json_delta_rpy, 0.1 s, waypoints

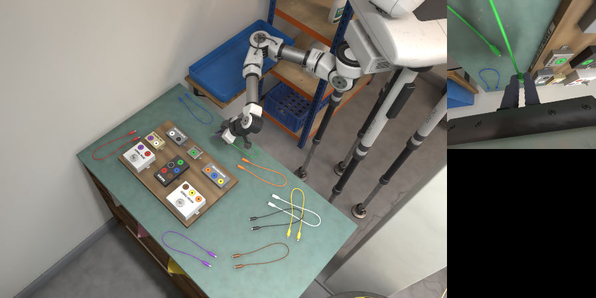R 745 15 90, 53 -39 -75, 61 80 1, 11. Base. Camera 925 898 1385, -13 -53 -84, -98 20 2

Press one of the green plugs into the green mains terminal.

{"arm": {"position": {"x": 14.4, "y": 0.5, "z": 24.2}, "rotation": {"roll": 1.9, "pitch": 2.5, "yaw": -6.5}, "grip": 0.00}}
